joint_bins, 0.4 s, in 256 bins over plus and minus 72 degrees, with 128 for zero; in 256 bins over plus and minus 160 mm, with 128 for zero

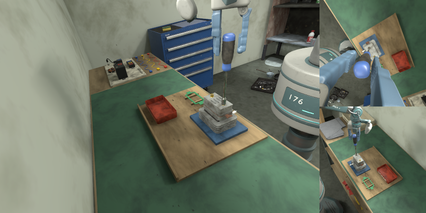R joints 12 15 103 0 62 129, 519 -101 1160, 0 1 -100, 63 -78 0, 43. Torso joints 243. Base. Camera 863 238 1317, -29 -77 -57, -87 46 -16

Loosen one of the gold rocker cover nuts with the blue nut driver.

129 126 131 128 127 185 122 128 128 128 128
